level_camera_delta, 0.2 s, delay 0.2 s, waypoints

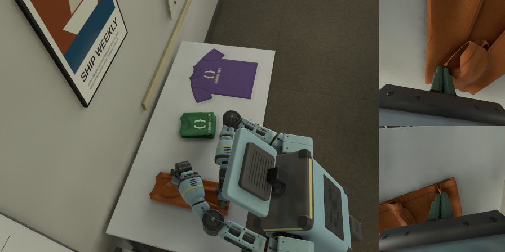R 12 1614 552, -11 91 -40, -23 -41 -88, 2. L -248 1603 707, -35 93 13, -27 4 -96, 2. Base. Camera 1638, -9 83 55, 99 10 0

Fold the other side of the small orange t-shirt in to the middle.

R502501503500500500498 L503504511500500500503 B500500500
